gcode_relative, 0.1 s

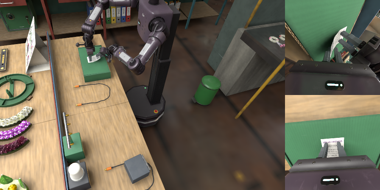R 550 -62 87, 4 0 -100, 1 -100 0, 30. L 479 -65 102, 63 -49 -60, 69 1 72, 12. Base. Camera 636 1279 1187, -27 -58 -76, -94 32 9

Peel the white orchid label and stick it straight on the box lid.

T1 G91 G1 X0.4 Y0.0 Z-0.2 A0.0 B0.0 C0.0 S30.3
